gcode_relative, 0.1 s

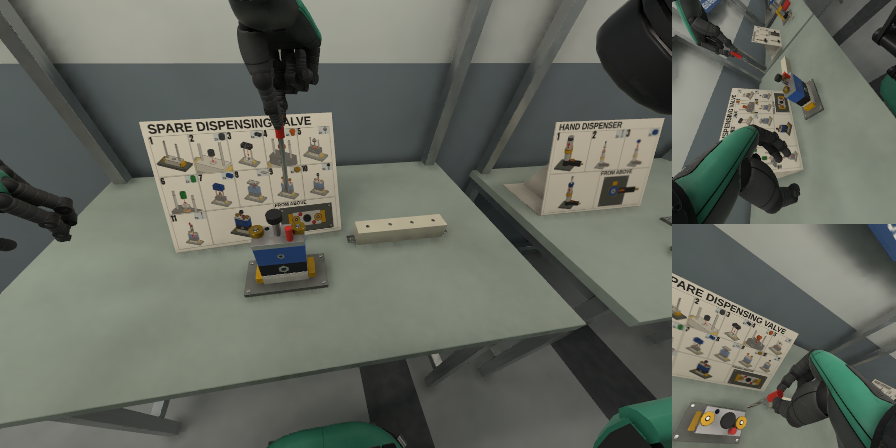R 490 15 344, -1 0 -100, 96 -28 0, 1, tips 15 35 124, 17 57 126, 7 45 63, -10 43 56, -22 42 51. L 412 350 226, 26 12 -96, -36 93 1, 39, tips 16 -20 124, 24 -74 126, 6 -74 125, -10 -40 66, -22 -39 59. Base. Head -8 35. Camera 154 -12 453, 71 -12 -69, -14 -99 2

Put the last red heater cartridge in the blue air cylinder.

T1 G91 G1 X-2.1 Y15.0 Z-10.6 A0.0 B0.0 C0.0 S0.0
T2 G91 G1 X0.0 Y0.0 Z0.0 A0.0 B0.0 C0.0 S38.8
